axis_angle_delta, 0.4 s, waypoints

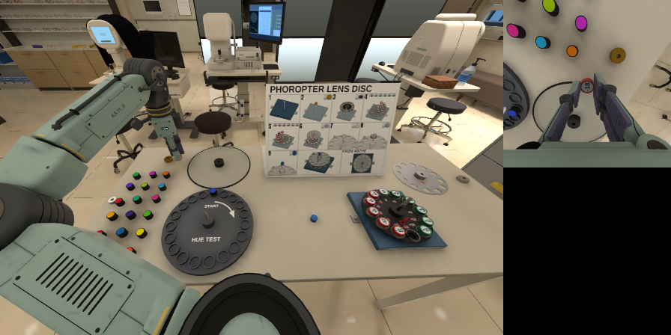R 699 243 70, 1 1 -100, 94 34 1, 22. Base. Camera 238 -2 434, 72 -2 -69, -3 -100 0

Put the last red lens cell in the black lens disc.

position: -7.3 -13.5 1.2; rotation: -0.78 0.62 -0.01 0.7; gripper: 1.2
base: 0.0 0.0 0.0
